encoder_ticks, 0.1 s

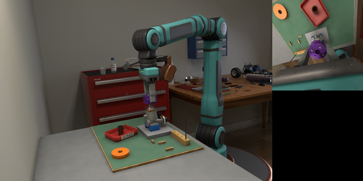R joints -28 -9 107 0 82 -149, 500 238 157, 0 0 -100, -4 -100 0, 53. Camera 803 1072 372, -28 -94 -20, -95 30 -8
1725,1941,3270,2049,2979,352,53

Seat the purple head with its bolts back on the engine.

1725,1942,3277,2049,2972,356,45
